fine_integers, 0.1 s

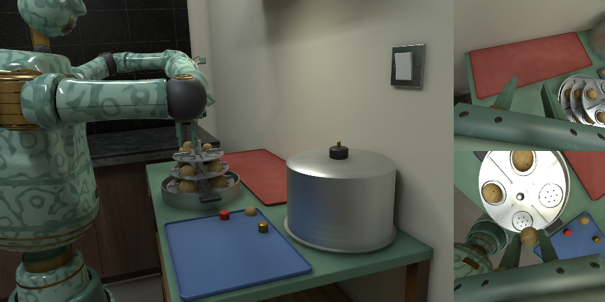R 425 -18 187, -1 -1 -100, 87 -50 0, 31. L 569 297 267, 57 -30 -77, -48 -88 -1, 44. Base. Camera 279 -996 399, 25 94 -24, 96 -27 -6
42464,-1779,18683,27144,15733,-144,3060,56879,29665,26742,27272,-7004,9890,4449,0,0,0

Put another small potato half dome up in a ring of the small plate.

42359,127,17246,27184,15763,-34,6,56898,29652,26729,27265,-7005,9885,4449,13,7,-6
